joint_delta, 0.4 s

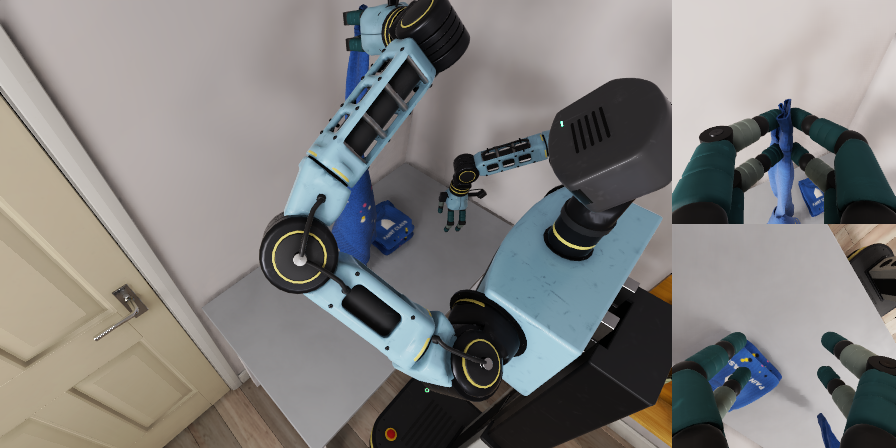R joints 63 76 -96 110 71 -62 -100, 378 -347 212, 0 0 -100, -76 65 0, 66, tips 19 -41 131, 19 41 131, -19 41 131, -19 -41 131. L joints 123 25 -63 97 -111 81 -38, 490 -8 889, 86 -40 -31, -43 -90 0, 0, tips 20 9 130, 19 -7 128, -19 -7 129, -19 10 131. Torso joints 940. Base. Camera 52 480 1146, 47 -44 -76, -70 -72 -2

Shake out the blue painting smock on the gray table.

R500500500500500500500501t500500500i500501500m500500500r500500500 L500500500500500500499499t499482490i500526484m500525484r500470481 B500500500
